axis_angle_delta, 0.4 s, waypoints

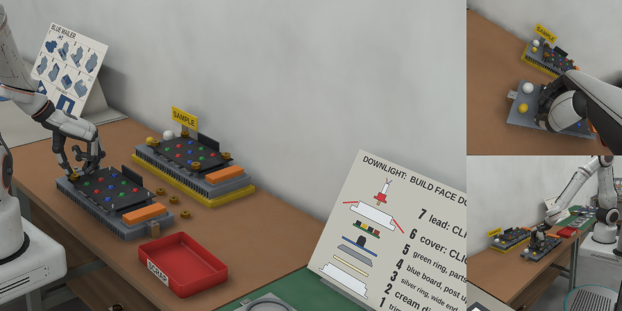R 447 261 79, 0 0 -100, 94 -34 0, 26, tips 24 42 177, 33 89 178, 9 89 178, -14 58 94, -30 56 84. Base. Camera -460 -1275 909, 64 65 -41, 72 -69 1

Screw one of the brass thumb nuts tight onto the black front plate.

position: -2.1 0.9 0.2; rotation: 0.04 -0.20 -0.98 0.4; gripper: 2.3; thumb: -0.2 0.3 -0.1; index: 0.0 0.0 0.0; middle: 0.0 0.0 0.0; ring: 0.0 0.0 0.0; little: 0.0 0.0 -0.1
base: 0.0 0.0 0.0
